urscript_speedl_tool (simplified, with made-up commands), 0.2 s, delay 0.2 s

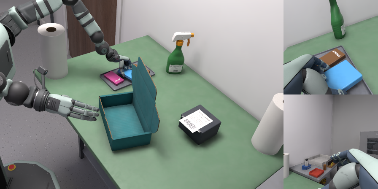R -101 644 651, 77 51 37, 60 -41 -69, 81, tips 13 -10 103, 18 89 104, 3 90 105, -11 90 102. L 24 981 1273, 38 87 -32, -63 -1 -77, 32, tips 13 -8 105, 11 -70 105, 5 -37 58, -8 -34 52. Base. Camera 1017, 7 66 75, 100 -10 0

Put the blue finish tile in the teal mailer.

right: speedl(in_tool([0.000, 0.000, 0.000, 0.00, 0.00, 0.00]), a=5)
right: rq_move(0)
right: set_thumb([0.000, 0.000, 0.000])
right: set_index([0.000, 0.000, 0.000])
right: set_middle([0.000, 0.000, 0.000])
right: set_ring([0.000, 0.000, 0.000])
left: speedl(in_tool([0.062, 0.165, -0.057, -0.35, 0.03, 0.56]), a=5)
left: rq_move(198)
left: set_thumb([-0.005, 0.035, 0.010])
left: set_index([0.001, -0.032, 0.011])
left: set_middle([0.000, 0.000, 0.000])
left: set_ring([0.000, 0.000, -0.008])
set_base([0.000, 0.000, 0.00])
